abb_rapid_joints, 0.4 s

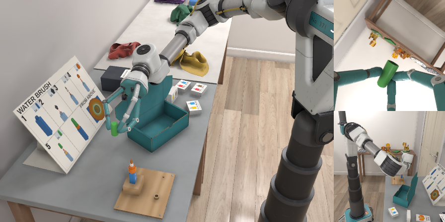R joints 33 66 -62 109 -22 18 -18, 560 -91 304, 47 85 -24, -88 46 -9, 13, tips 0 -19 199, 5 8 197, -5 8 196. Torso joints 469. Base. Camera 601 629 893, -20 -78 -60, -97 25 0
MoveAbsJ [33.0,65.8,-62.3,108.9,-22.1,18.5,-17.9], vmax, fine, tool0;
g_MoveTo 12.5;
Set_thumb [0.0,-19.4,199.1];
Set_index [5.3,7.7,196.9];
Set_middle [-5.4,7.6,196.3];
Set_torso [468.9];
Set_base [0.0,0.0,0.0];

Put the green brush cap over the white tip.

MoveAbsJ [-1.2,48.5,-34.3,108.3,-10.1,19.0,-44.2], vmax, fine, tool0;
g_MoveTo 0.0;
Set_thumb [0.0,-6.0,195.4];
Set_index [2.2,-1.2,194.8];
Set_middle [-3.3,0.6,194.3];
Set_base [0.1,0.0,0.0];
